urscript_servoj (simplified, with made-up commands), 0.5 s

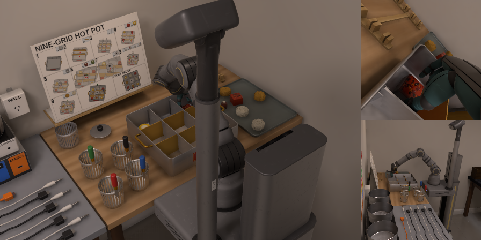R joints 8 38 -4 91 -44 52 107, 515 -193 50, 0 0 -100, 1 -100 0, 33, tips 13 8 104, 13 71 105, 5 36 62. Torso joints 519. Base. Camera -649 624 1109, 65 -44 -62, -58 -81 -3
servoj([0.1399, 0.6613, -0.0730, 1.5872, -0.7710, 0.9126, 1.8625])
rq_move(150)
set_thumb([0.013, 0.008, 0.104])
set_index([0.013, 0.071, 0.105])
set_middle([0.005, 0.036, 0.062])
set_torso([0.519])
set_base([0.000, 0.000, 0.0000])

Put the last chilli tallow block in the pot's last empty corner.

servoj([0.2647, 0.6003, -0.0869, 1.4452, -0.6785, 1.0697, 1.6207])
rq_move(132)
set_thumb([0.013, 0.004, 0.104])
set_index([0.013, 0.074, 0.105])
